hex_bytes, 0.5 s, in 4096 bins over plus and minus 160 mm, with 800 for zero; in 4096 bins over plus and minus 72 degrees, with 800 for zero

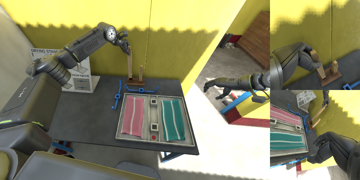R 373 393 304, -7 100 6, -69 -9 71, 45, tips 12 10 105, 17 68 105, 3 68 105, -11 68 102, -23 70 92. L -36 344 601, 42 90 -5, -11 -1 -99, 19, tips 13 -24 104, 17 -56 105, 4 -56 105, -11 -51 102, -23 -52 91. Base. Camera 615, 0 77 64, 100 0 0

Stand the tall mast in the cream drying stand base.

80080080080080080070B800800800800800800800800800800800800800800800A27A027C78057FE813F36800800800800800800800800800800800800800800800800800800
